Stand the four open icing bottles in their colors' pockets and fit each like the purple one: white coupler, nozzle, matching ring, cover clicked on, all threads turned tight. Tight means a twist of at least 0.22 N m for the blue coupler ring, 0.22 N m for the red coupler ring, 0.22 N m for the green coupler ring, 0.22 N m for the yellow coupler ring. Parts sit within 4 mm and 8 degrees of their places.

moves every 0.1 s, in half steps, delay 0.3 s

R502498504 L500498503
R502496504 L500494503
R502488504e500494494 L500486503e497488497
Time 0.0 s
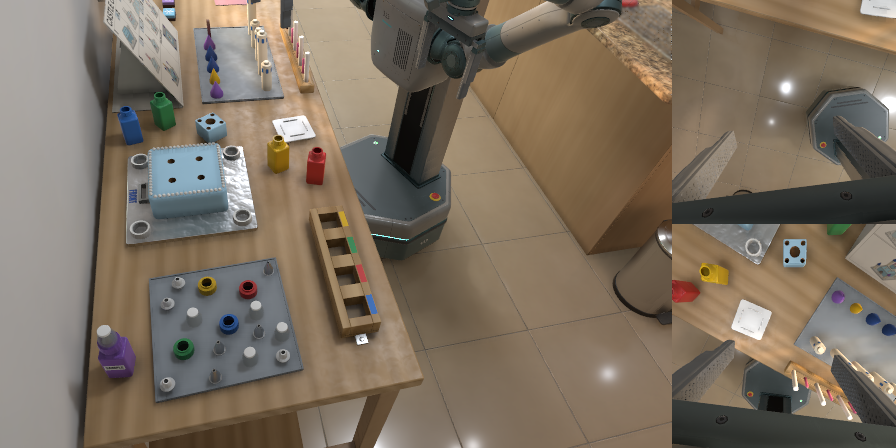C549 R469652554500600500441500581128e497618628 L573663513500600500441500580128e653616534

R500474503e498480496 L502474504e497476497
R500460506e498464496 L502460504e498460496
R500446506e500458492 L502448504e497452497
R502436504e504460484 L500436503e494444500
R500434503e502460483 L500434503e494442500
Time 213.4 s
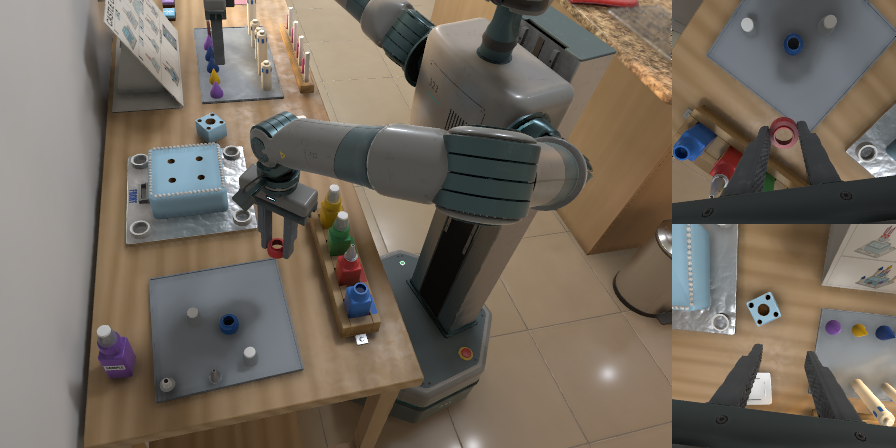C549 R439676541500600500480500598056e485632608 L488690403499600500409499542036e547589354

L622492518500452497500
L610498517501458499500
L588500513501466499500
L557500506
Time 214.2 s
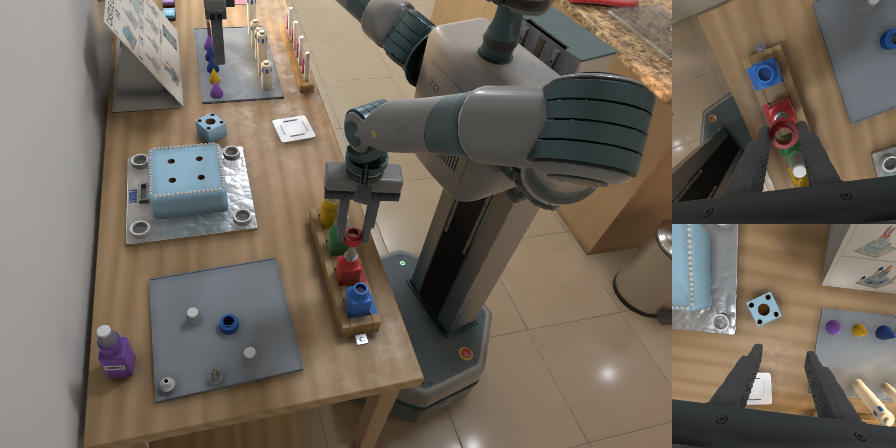C549 R439676541500600500480500598056e485632608 L522686408500600500400500496036e568572354

hold
L504524501
L503548503
L503564503e452516513
L503562500e455516513
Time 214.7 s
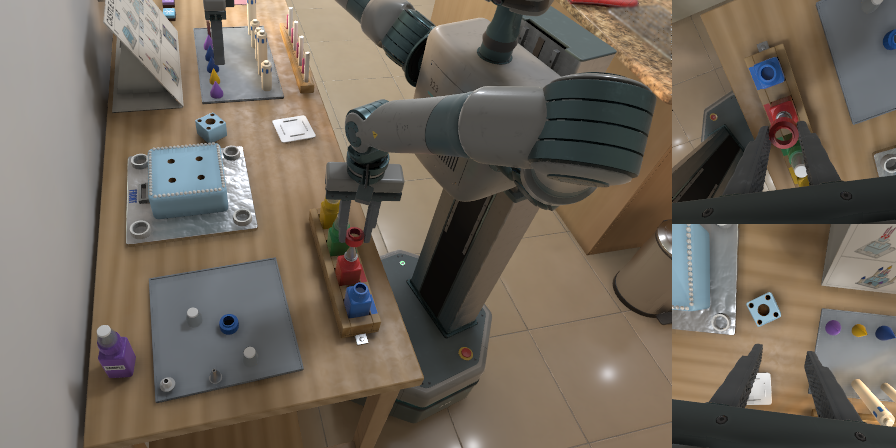C549 R439676541500600500480500598056e485632608 L522686408501600500400501496036e568572354

L503550500e462516509
L504540498500506503500
L504524498500542503500
L504512498500584500500e485560451
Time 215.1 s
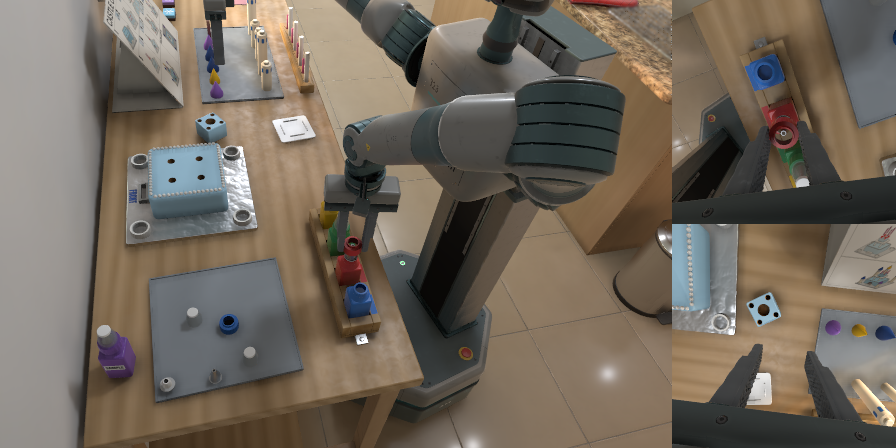C549 R438676541500600500480500598056e485632608 L522695409501600500400501496036e562575356

L503502500500616500500
L501502499501630499500
L501504499501634499500
L501502501500634500500e494544468
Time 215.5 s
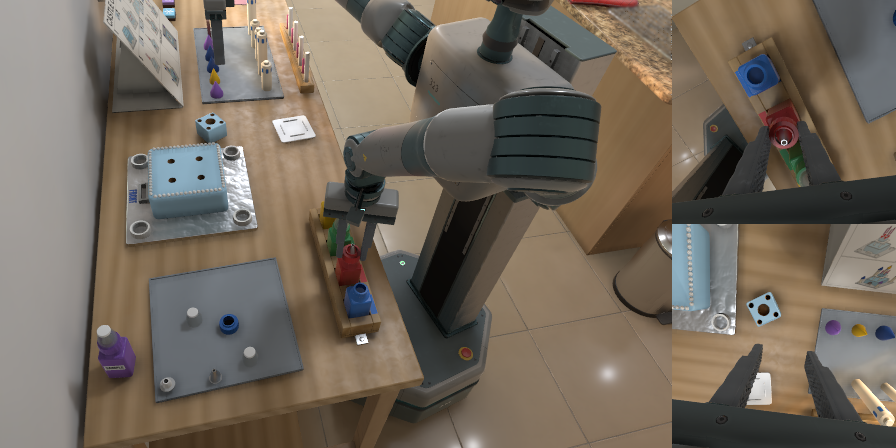C549 R439676541500600500480500598056e485632608 L522700409500600499401500516036e558579354

L501502501501634501500
L501502501501634501500e496536478
L501502501503636500500
L501502501503636500500e499534477
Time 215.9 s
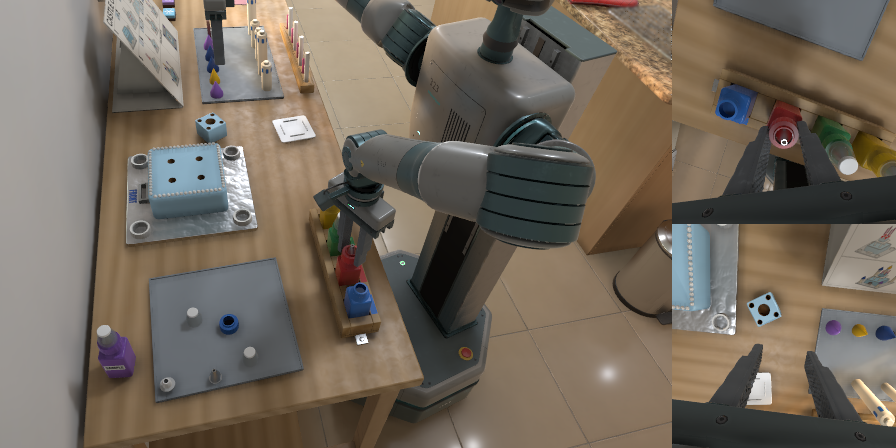C549 R439676541500600500480500598056e485632608 L522700409501600499439501579036e557588346

L500502503503636500500
L502502504503634500500
L502502504503634500500e498536479
L501502501504634501500
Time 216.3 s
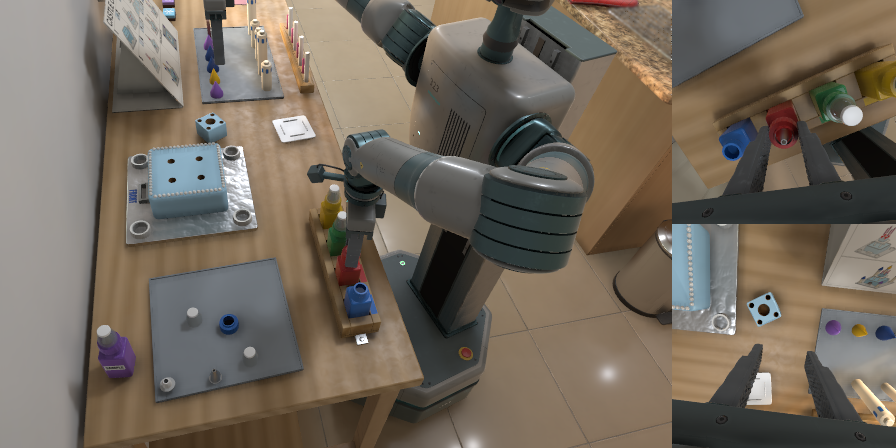C549 R439676541500600500480500598056e485632608 L522700408500600499513501599036e557594342

L501502501504636501500e501534482
L503502503503636500500
L503502503503634500500
L503502503503634500500e498534485
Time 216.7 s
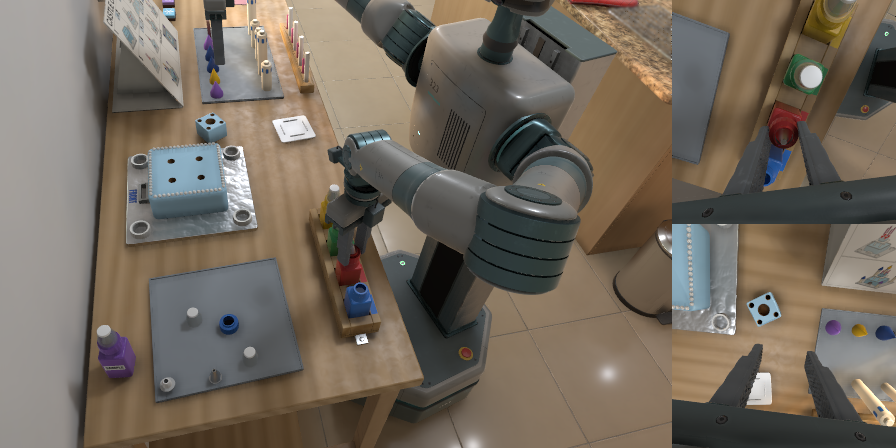C549 R439676541500600500480500598056e485632608 L522701408500600499585500553036e556600338

L503504503503634500500
L503504503503636500500e497528489
L503504503503636500500
L503504503503636500500
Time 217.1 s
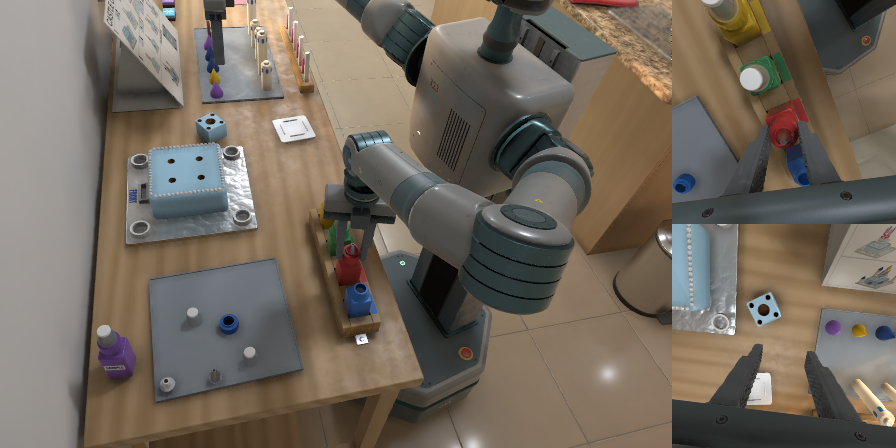C549 R439676541500600500480500598056e485632608 L522701409500600499599500488036e556604337

L503504503503634500500e498530487
L504504501503634500500
L504504501503634500500
L504502501503636500500e500528489
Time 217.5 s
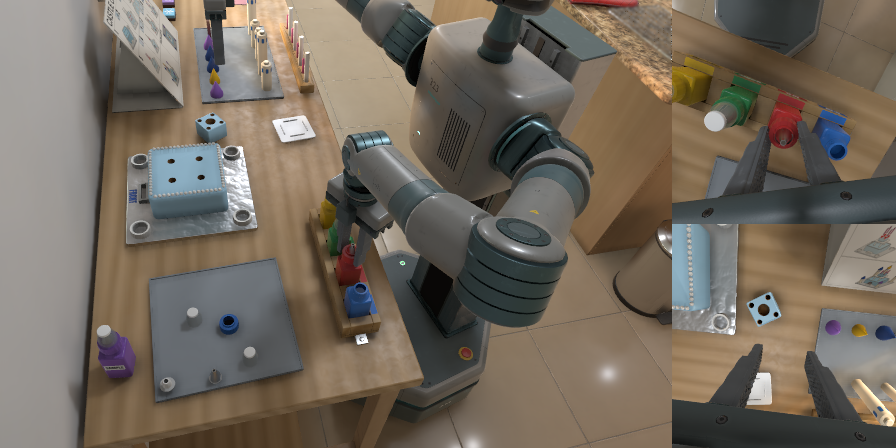C549 R439676541500600500480500598056e485632608 L522701409501600499562499421036e555608335

L504502501503636500500
L504502501503628500500
L504502501503592500500
Le501512496
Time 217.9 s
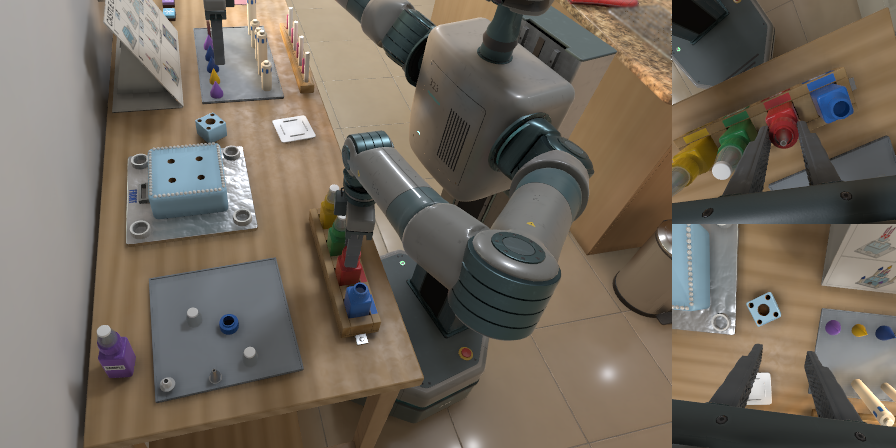C549 R439676541500600500480500598056e485632608 L522701409500600499488499401036e555612334

hold
hold
hold
hold
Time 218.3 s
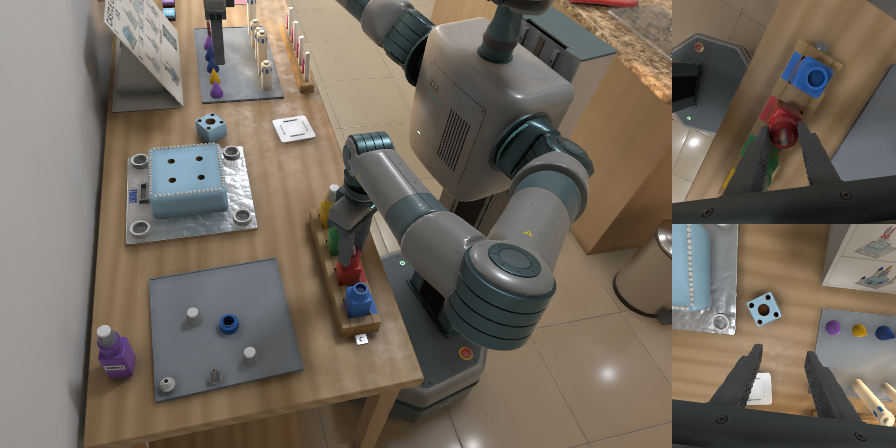C549 R439676541500600500480500598056e485632608 L522701409500600499436499423036e554615333

L504502501501500499511
hold
hold
hold
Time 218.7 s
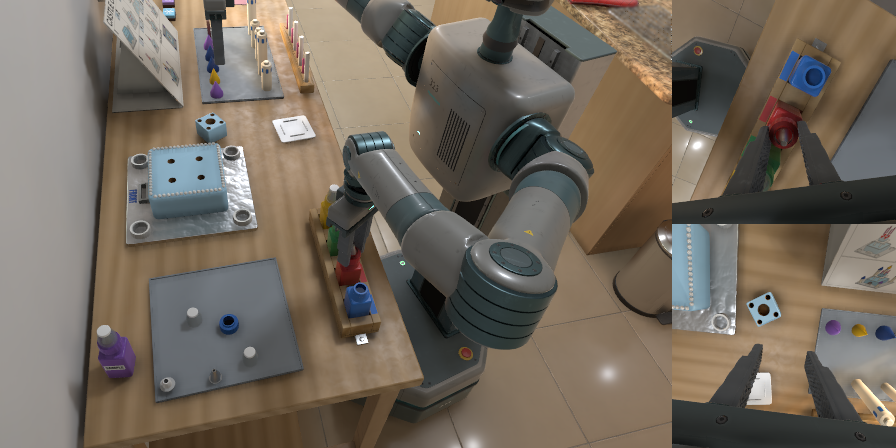C549 R439676541500600500480500598056e485632608 L522701409500600499434500425036e555614333

L501498499501476501500
L501498499501434501500
L503498500500394500500e503484503
L503498500500372500500
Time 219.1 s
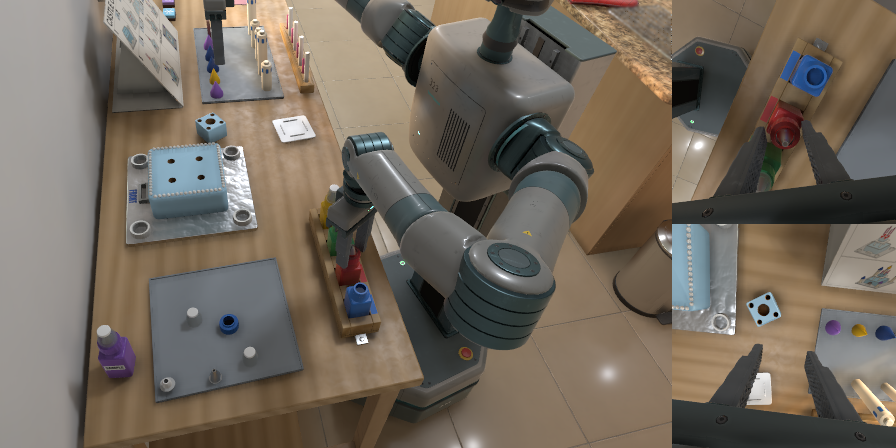C549 R439676541500600500480500598056e485632608 L522701409501600500436500423047e555615333

L503498500500366500500e500474511
L503500500500364500500
L503498500500362500500
L504498498500362500500e502474513
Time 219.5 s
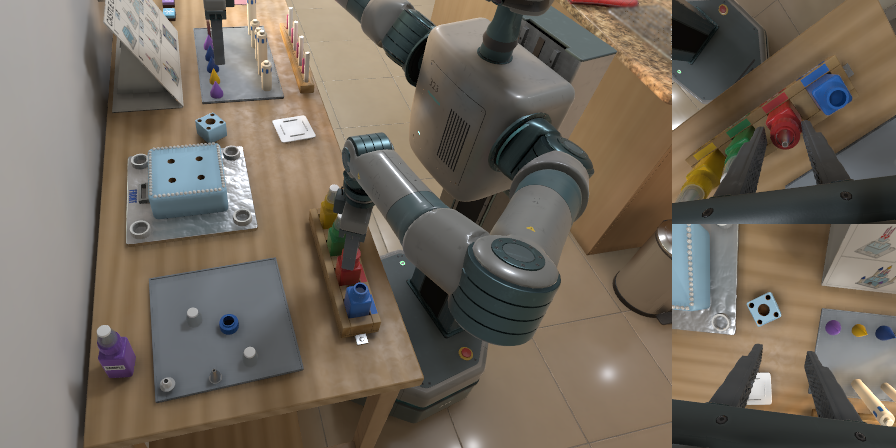C549 R439676541500600500480500598056e485632608 L522701409500600500488500401047e555613333

L504498498500362500500
L503498500500362500500
L503500500500362500500
L501500499500362500500e499476513
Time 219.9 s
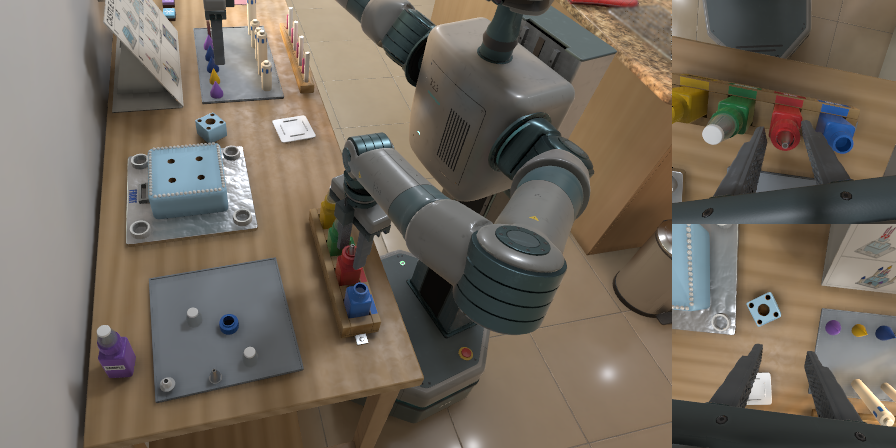C549 R439676541500600500480500598056e485632608 L522701409500600501563500422047e556609334

L501500499499364499500
L501498499500364500500
L503498500500362500500e501470517
L503498500500362500500
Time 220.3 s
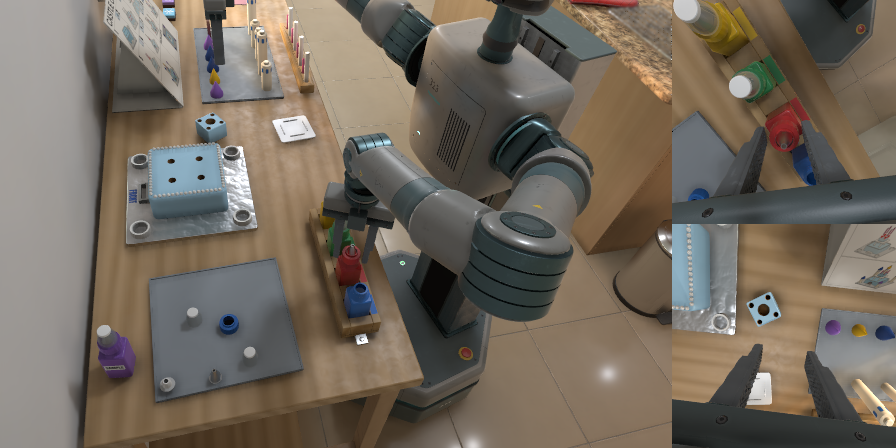C549 R439676541500600500480500598056e485632608 L522701409500600500600500492047e556605336

L503498500500362500500
L503498500500362500500
L503500497500362500500e501472517
L504500498500364500500
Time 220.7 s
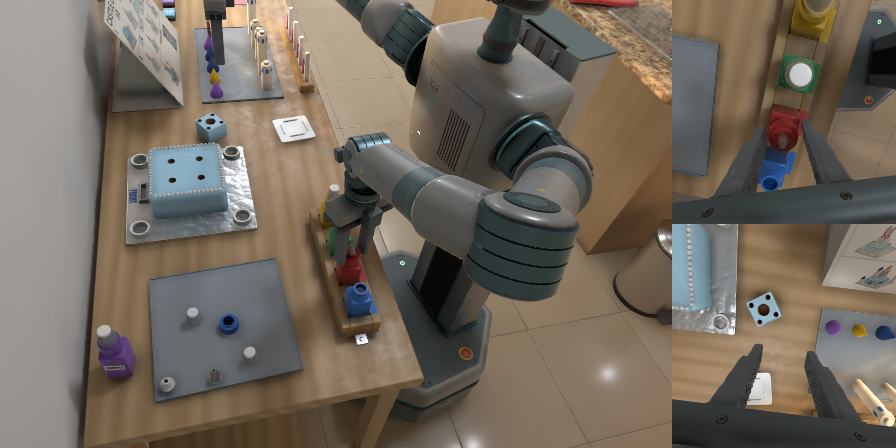C549 R439676541500600500480500598056e485632608 L522701409500600500575500566047e556600339

L503498500500364500500
L503498500500362500500e499470521
L501498499500362500500
L501498499500362500500e501466525
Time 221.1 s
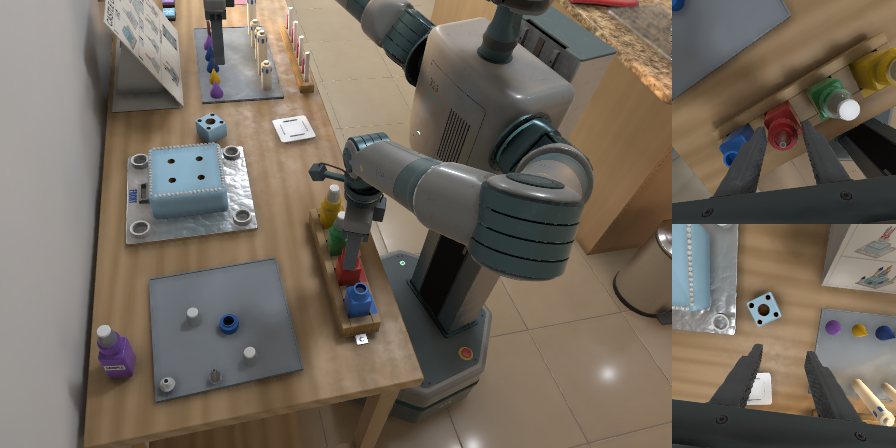C549 R439676541500600500480500598056e485632608 L522701409500600500504500600047e557595341

L503498500500362500500
L503498500500362500500
L503498500500388500500e500470524
L504500498500430500500
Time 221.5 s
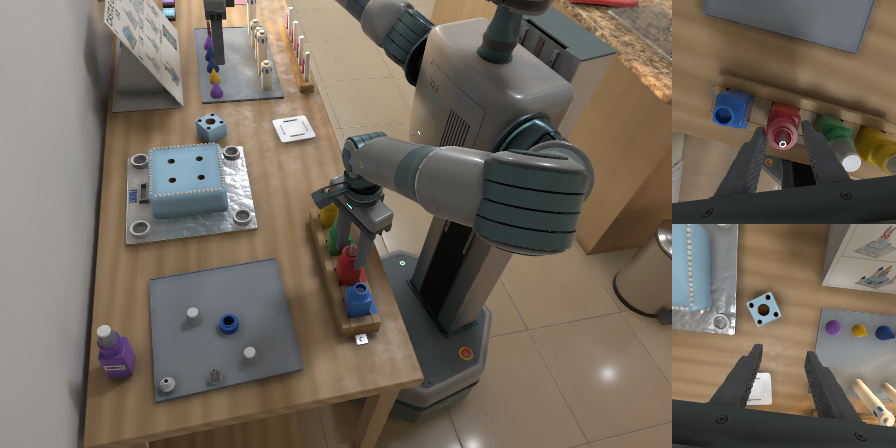C549 R439676541500600500480500598056e485632608 L522701409500600500431500572047e557590345

hold
L504500498
L503498500501498501460
L503498500501500501460
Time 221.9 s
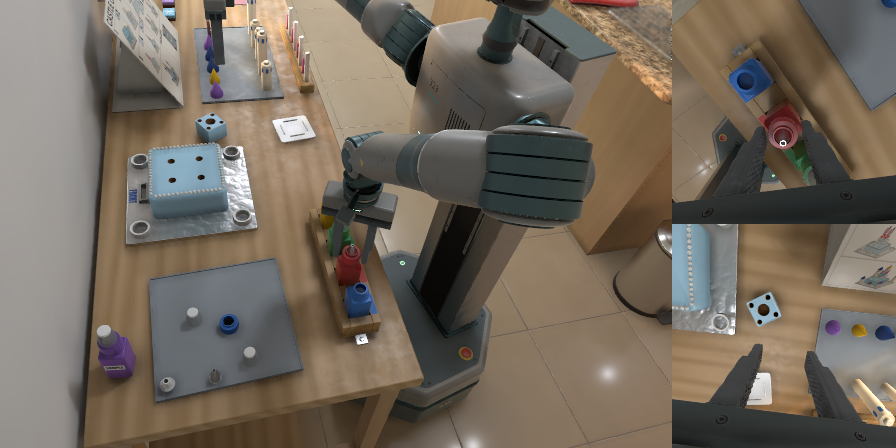C549 R439676541500600500480500598056e485632608 L522701409501600500402501520047e557584350

L503498500500500500464
hold
L503498500500524500500
L503498500500566500500
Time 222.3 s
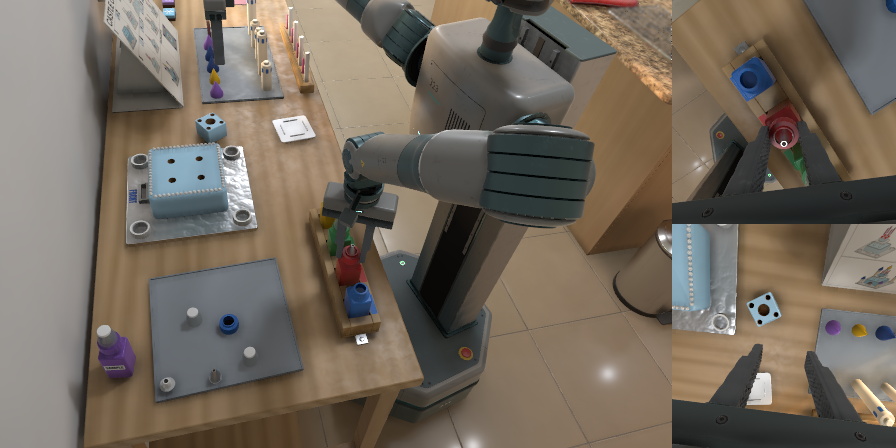C549 R439676541500600500480500598056e485632608 L522701409500600500402500519036e557584349

L503500500501606501500
L503500500501626501500e498536473
L501500501501632501500
L501500501501634501500
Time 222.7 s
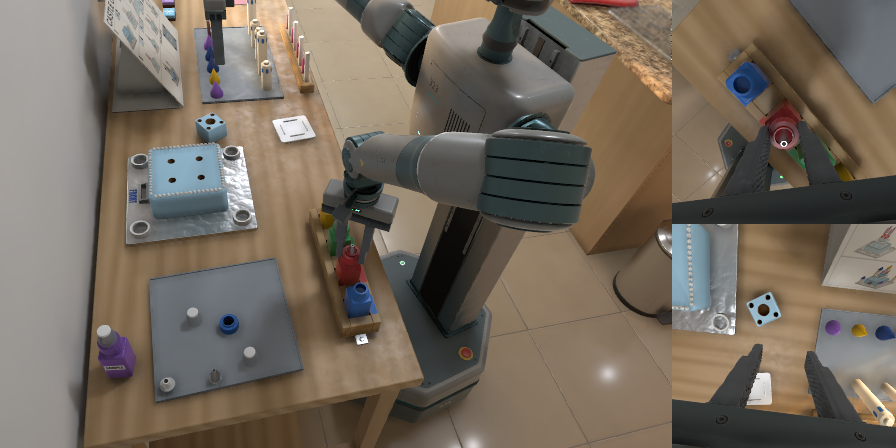C549 R439676541500600500480500598056e485632608 L522701409500600499412501547036e557587348

L501500501501636501500e498536476
L501500501503636500500
L501500501503634500500
L500500503503634500500e498538479
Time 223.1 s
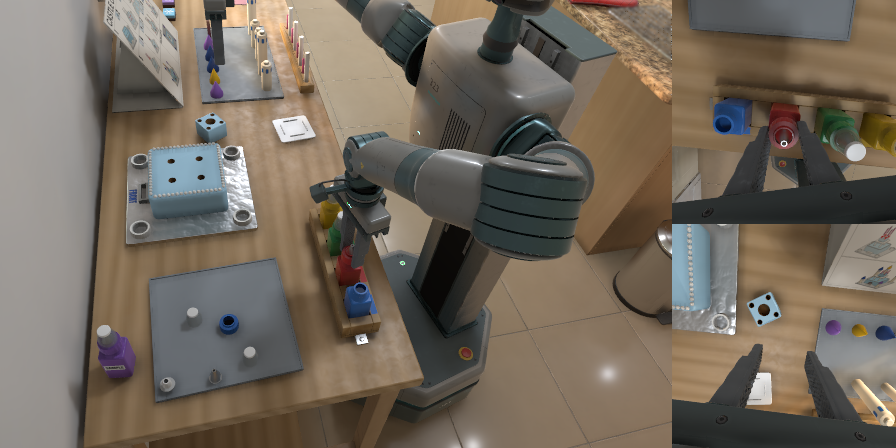C549 R439676541500600500480500598056e485632608 L523701409500600499461501592036e556591345

L500500503503634500500
L500500503503636500500e501532482
L501500501503636500500
L503500503503636500500
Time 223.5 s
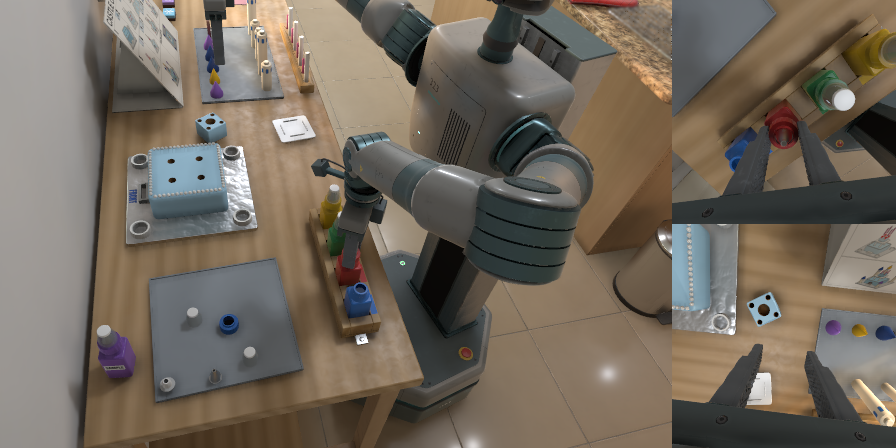C549 R439676541500600500480500598056e485632608 L522701408500600499538501592036e556596341

L503500503503634500500e499532483
L503500503503634500500
L501500501503634500500e499528486
L501500501503636500500
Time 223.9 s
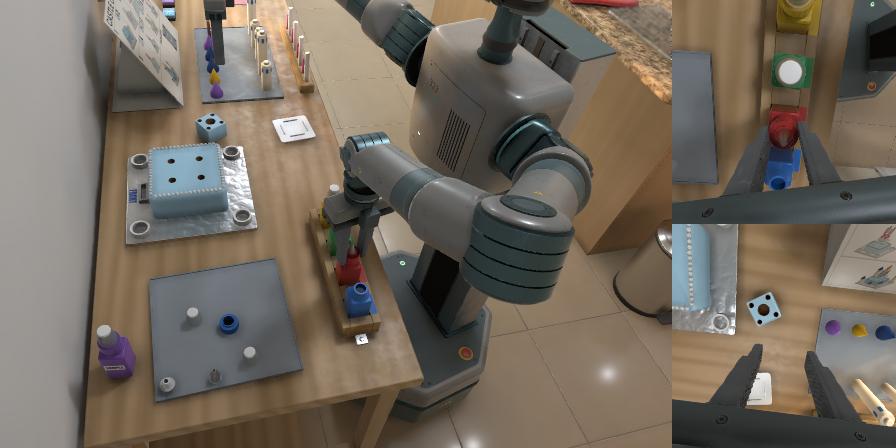C549 R439676541500600500480500598056e485632608 L522702409500600499593500537036e556601339

L501500501503636500500e499528486
L503500503503636500500
L503500503503634500500e500526489
L503500503503634500500
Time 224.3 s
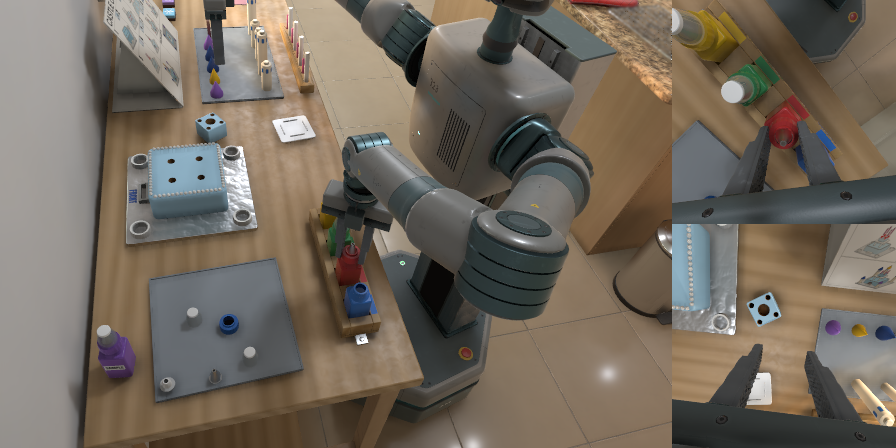C549 R439676541500600500480500598056e485632608 L522702409500600499588499452036e555606336

L504500501503634500500e501524490
L504500501503636500500
L504500501503636500500
L503500500503636500500e501526490
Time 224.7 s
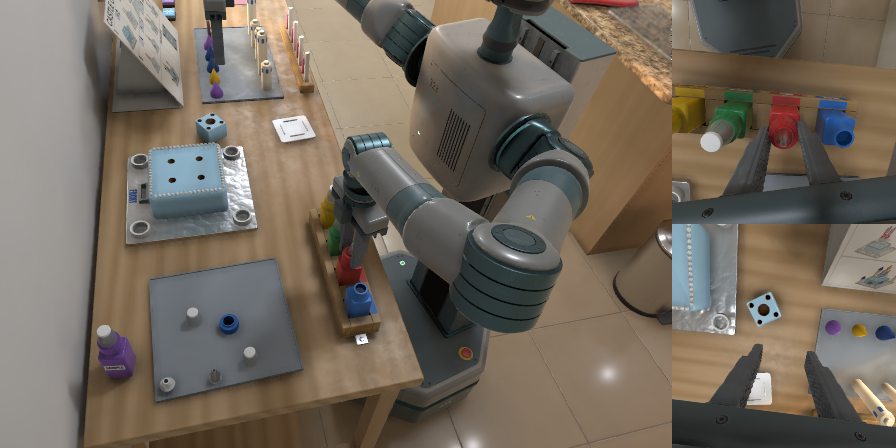C549 R439676541500600500480500598056e485632608 L522702409501600499537499407036e555609335

L501500501501636499500
L501500501501634499500
L503500503501612499500
L503500500503570500500e504514493
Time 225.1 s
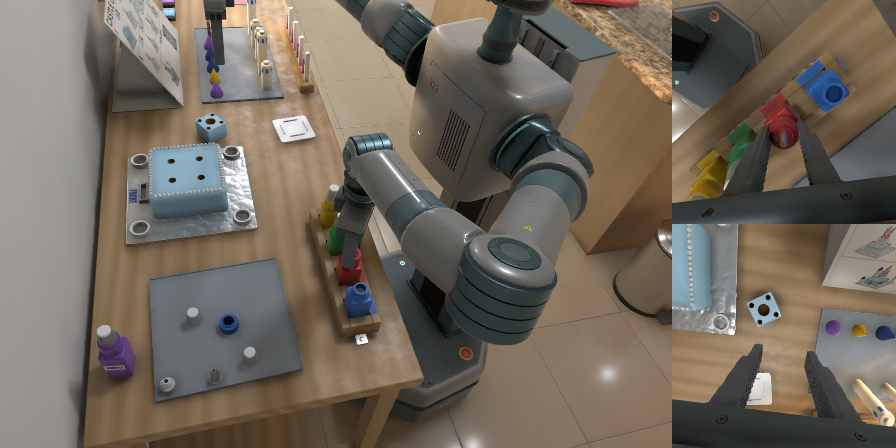C549 R439676541500600500480500598056e485632608 L522702409500600499451499413036e554614333

hold
hold
hold
hold
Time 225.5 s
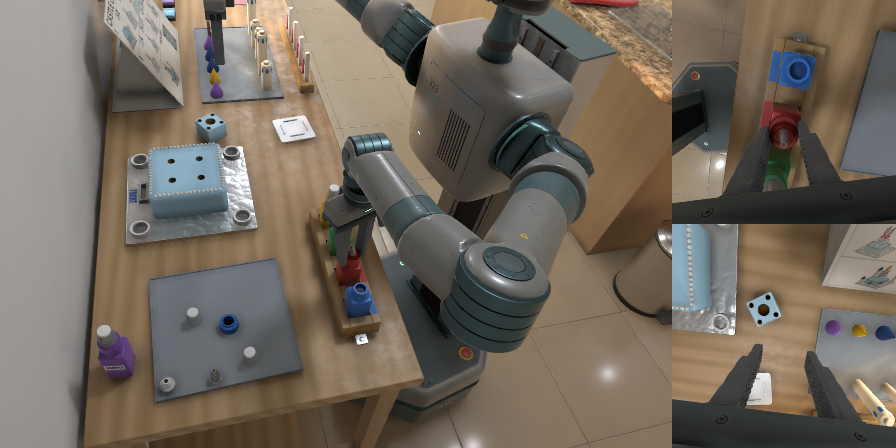C549 R439676541500600500480500598056e485632608 L522702409500600499416500446036e554616333

L503500500501500501511
hold
hold
L503498500
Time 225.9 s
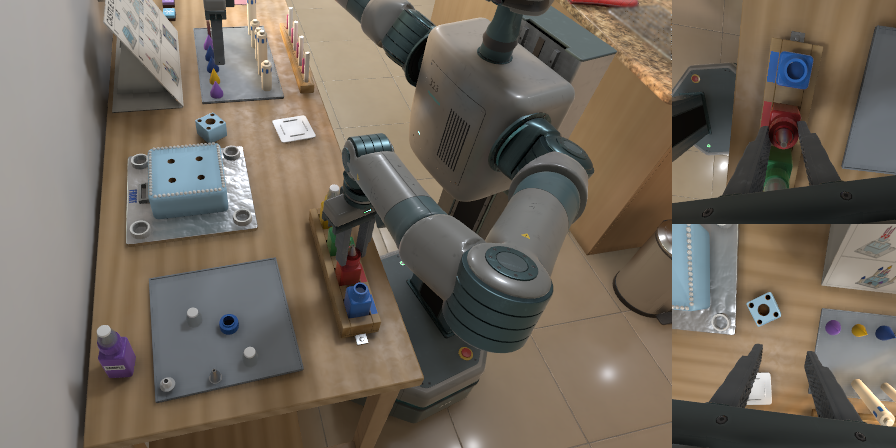C549 R439676541500600500480500598056e485632608 L522702409500600499415500448038e554616333

L503498500500492500500
L503498500500454500500
L503498500500410500500e500490503
L503498500500378500500
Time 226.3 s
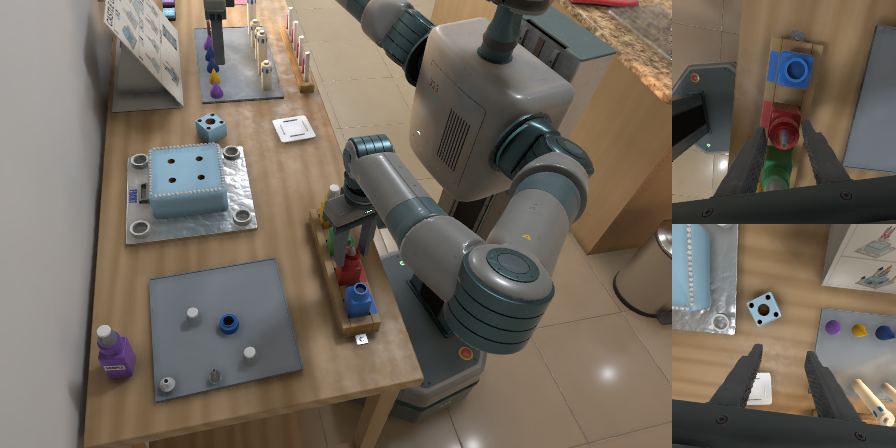C549 R439676541500600500480500598056e485632608 L522702409500600500415500447047e554616332

L503498500500364500500e502478507
L503500500500360500500
L501498499500360500500e502474510
L503498500500360500500
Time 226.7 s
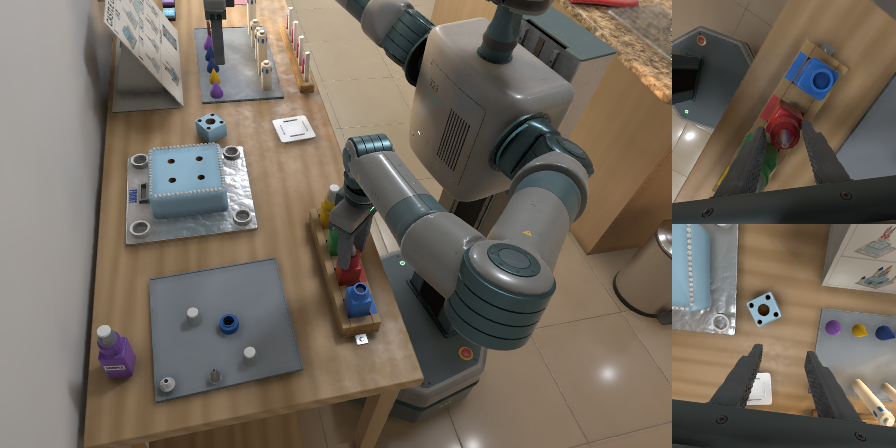C549 R439676541500600500480500598056e485632608 L522702409500600500451500413047e555615333

L501498499500360500500
L504500498500360500500e503480506
L504500498500360500500
L503498500500360500500e502474510
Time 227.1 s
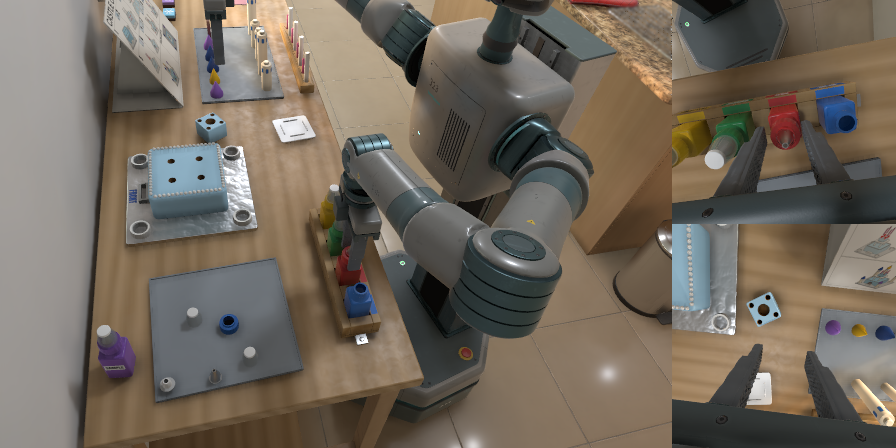C549 R439676541500600500480500598056e485632608 L522702409500600500530500405047e555611334

L503498500500360500500
L503498500500360500500
L503498500500358500500e501474514
L503500500500358500500
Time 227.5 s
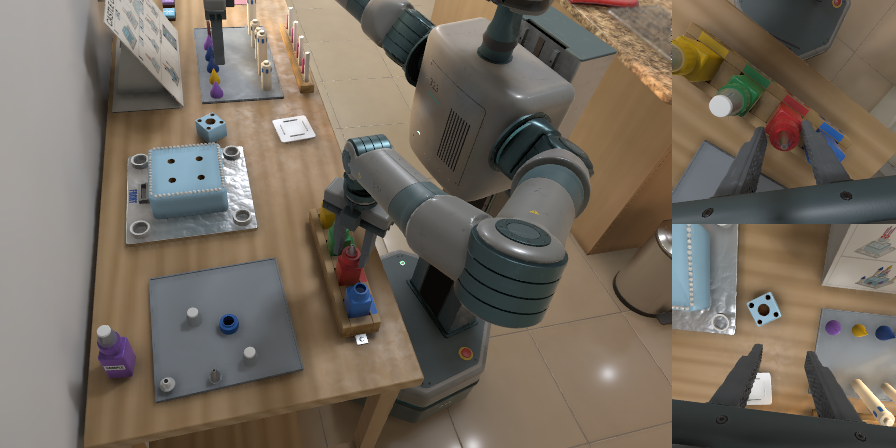C549 R439676541500600500480500598056e485632608 L522702409500600500590500457047e555607335

L501498499500360500500
L501498499500360500500e499474516
L501498499500360500500
L503498500500360500500
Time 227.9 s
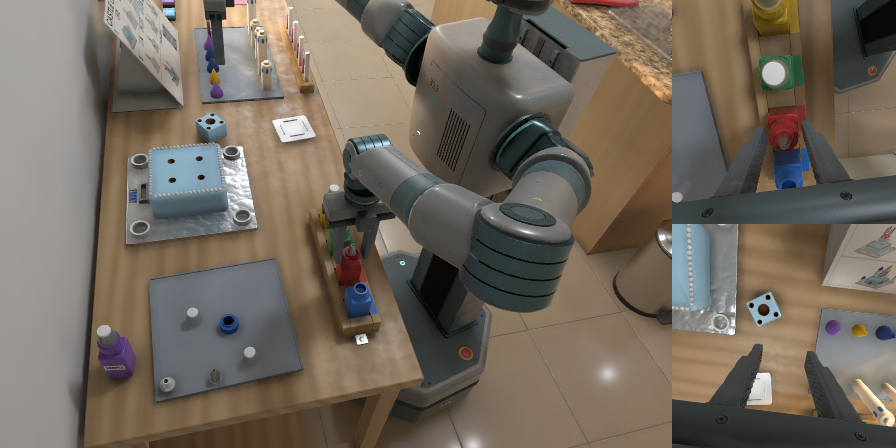C549 R439676541500600500480500598056e485632608 L522702409500600500593500538047e556603337

L503500500500360500500e499470518
L503498500500360500500
L504498498500360500500
L503498500500360500500e499470521
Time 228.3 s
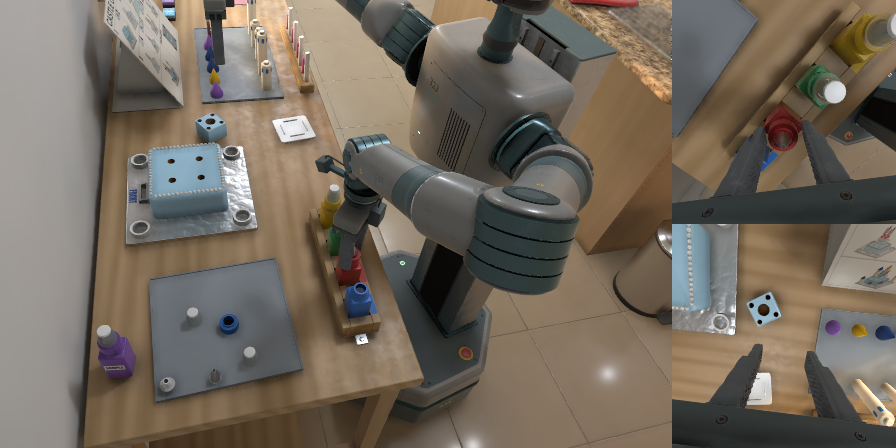C549 R439676541500600500480500598056e485632608 L522702409500600500536500593047e556598340

L504500498500360500500
L501498499500358500500
L501498499500358500500e501466525
L501498499500360500500
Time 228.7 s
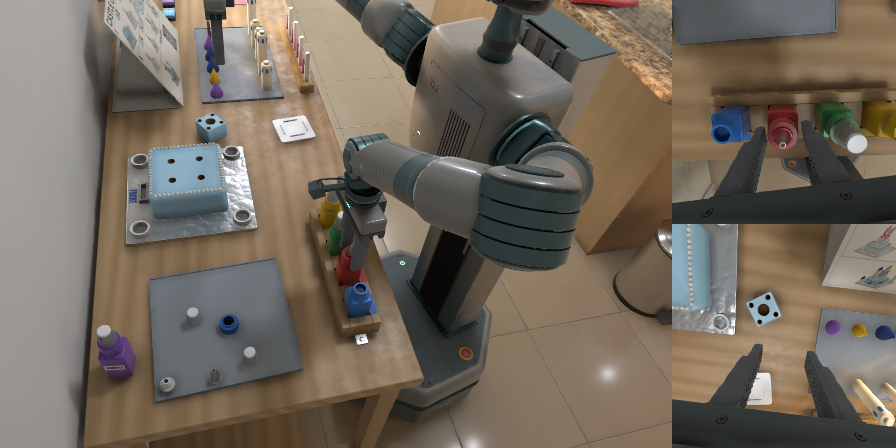C549 R439676541500600500480500598056e485632608 L522702409500600500447500585047e556591344

L503500500500368500500
L504498498500406500500
L503498500500448500500
hold
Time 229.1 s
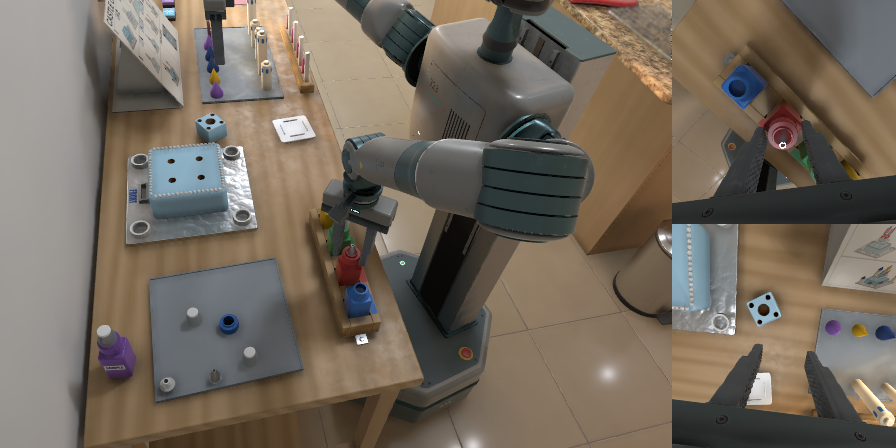C549 R439676541500600500480500598056e485632608 L522702409500600500404500529047e556587347

L503500500501496501460
L503500500501500501460
L503500500500502500464
hold
